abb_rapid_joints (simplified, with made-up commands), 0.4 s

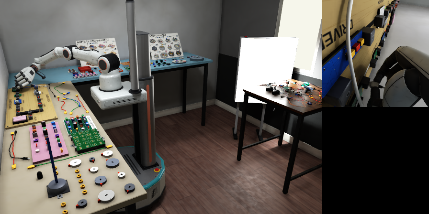R joints 57 77 35 -78 -111 30, 675 -486 897, 88 4 -48, -4 100 1, 0, tips 23 51 154, 26 82 157, 9 64 89, -14 62 79, -31 59 72. Torso joints 529. Base. Camera 517 1708 1516, -41 -83 -39, -89 45 -2
MoveAbsJ [57.2,77.1,34.9,-78.2,-110.8,30.4], v10, fine, tool0;
g_MoveTo 0.1;
Set_thumb [23.0,51.5,153.5];
Set_index [25.5,81.7,156.7];
Set_middle [9.4,64.0,88.8];
Set_ring [-14.1,61.7,79.0];
Set_little [-31.3,59.2,71.9];
Set_torso [528.6];
Set_base [0.0,0.0,0.0];

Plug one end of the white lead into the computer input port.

MoveAbsJ [57.3,78.3,33.5,-78.1,-111.1,30.7], v20, fine, tool0;
g_MoveTo 0.3;
Set_thumb [26.4,67.4,146.4];
Set_index [28.8,64.1,147.4];
Set_middle [9.5,64.0,88.9];
Set_ring [-14.3,61.9,78.6];
Set_little [-30.6,59.1,72.2];
